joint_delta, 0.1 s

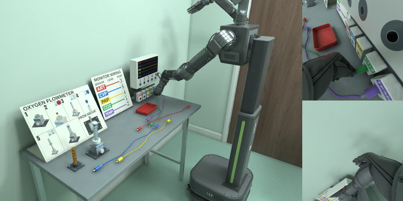R joints 119 67 -78 101 103 -66 107, 521 -225 711, 29 90 -34, 82 -41 -40, 81, tips 13 -10 103, 18 89 104, 3 90 105, -11 90 102, -24 88 86. L joints 41 9 -57 51 13 -68 151, 608 125 43, 48 -35 -81, 5 -91 42, 0, tips 3 -43 102, 14 -43 105, 5 -40 54, -9 -36 47, -18 -35 43. Torso joints 885. Base. Camera -408 1519 736, 55 -73 -40, -79 -61 1

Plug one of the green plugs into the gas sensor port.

R498498499497500501498500 L512487501468500519493500t512479490i504523488m501502500r500500500l500500500 B500500500
